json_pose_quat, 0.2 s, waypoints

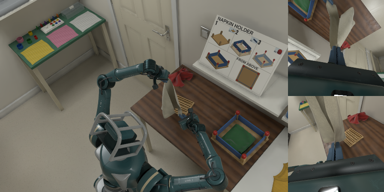R 470 -18 993, 24 84 -49, 96 -27 1, 2. L 481 107 1223, 43 0 -90, -39 90 -19, 2. Base. Camera -168 -657 2369, 33 53 -78, 73 -67 -14
{"right": {"position": [0.470, -0.018, 0.993], "rotation": [0.302, -0.684, -0.525, -0.406], "gripper": 0.002}, "left": {"position": [0.481, 0.107, 1.223], "rotation": [0.216, -0.218, 0.950, -0.048], "gripper": 0.002}, "base": [0.000, 0.000, 0.000]}

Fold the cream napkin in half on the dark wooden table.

{"right": {"position": [0.449, -0.057, 1.014], "rotation": [0.289, -0.689, -0.549, -0.375], "gripper": 0.000}, "left": {"position": [0.470, 0.110, 1.222], "rotation": [0.215, -0.081, 0.973, -0.018], "gripper": 0.000}, "base": [0.001, 0.000, 0.000]}
